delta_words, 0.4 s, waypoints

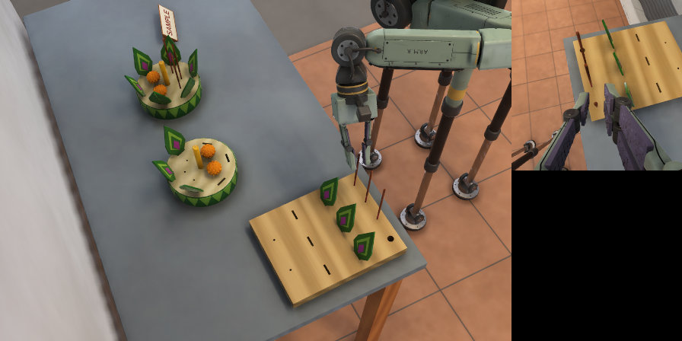R 154 1031 679, 10 84 -53, -98 0 -18, 21. Base. Camera 1913, -6 84 54, 100 7 0

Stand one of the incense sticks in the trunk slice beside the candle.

R right 0 close 21 B500500500
